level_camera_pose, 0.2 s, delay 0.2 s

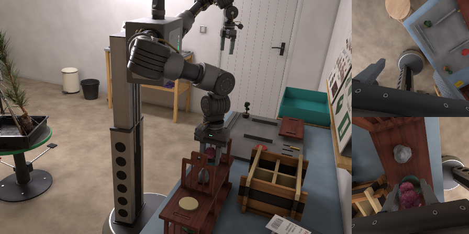R 140 538 866, 0 100 0, -91 0 41, 43. L 308 308 1697, 0 100 0, 28 0 -96, 110. Base. Camera 732, 2 40 92, 100 -4 0
R535634467500600500409500541043 L577577674500600500528500404110 B500500500

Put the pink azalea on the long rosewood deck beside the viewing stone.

R535640466500600500409500541034
